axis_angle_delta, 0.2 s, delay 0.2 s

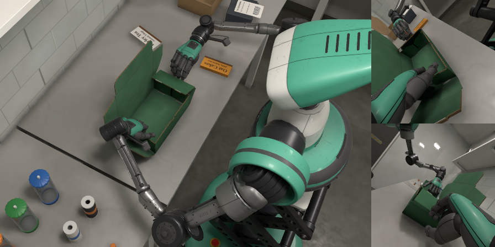R 452 -187 63, 1 64 -77, 2 77 64, 21, tips 15 29 124, 21 65 126, 4 64 125, -12 66 121, -27 68 109. L 468 157 62, 5 14 -99, 2 99 14, 0, tips 64 -96 80, 23 -80 105, 4 -84 111, -13 -79 106, -32 -69 91. Base. Camera 70 706 1321, 19 -48 -85, -89 -46 6

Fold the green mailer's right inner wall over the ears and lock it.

right position: 0.2 3.5 1.2; rotation: 1.00 0.01 0.00 5.3; gripper: 2.1; thumb: 0.0 0.0 0.0; index: 0.0 0.0 0.0; middle: 0.0 0.1 0.0; ring: 0.0 -0.1 0.0; little: 0.0 0.0 0.0
left position: -0.1 0.3 -1.0; rotation: 0.87 0.49 0.03 1.9; thumb: 0.0 0.0 0.0; index: 0.0 0.0 0.1; ring: -0.1 -0.2 0.2; little: 0.0 0.0 0.0
base: 0.0 0.0 0.0
